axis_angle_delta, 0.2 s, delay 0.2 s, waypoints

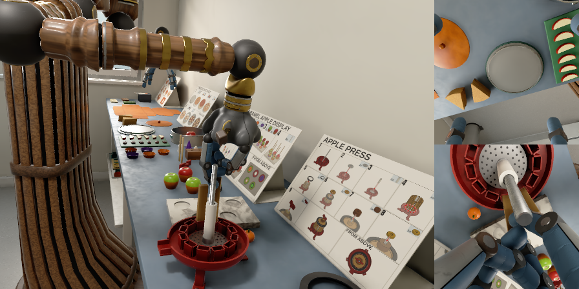R 547 -557 197, -8 8 -99, -49 87 11, 0, tips 0 34 121, 18 0 181, -1 20 182, 18 0 148. L 216 600 287, 0 0 -100, 71 -71 0, 195, tips 0 110 179, 110 0 179, 0 -110 179, -110 0 179. Base. Camera 495 -1229 479, 5 96 -28, 100 -2 9

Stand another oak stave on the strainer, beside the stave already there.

right position: 0.0 0.0 -0.6; rotation: -0.29 -0.56 0.77 0.4; gripper: 0.1; thumb: 0.0 0.0 0.1; index: -0.7 0.5 -0.4; middle: 0.5 -0.8 -0.3; ring: 0.1 0.0 -0.2
left position: 0.0 0.0 0.0; rotation: -0.06 -0.06 -1.00 0.9
base: 0.0 0.0 0.0
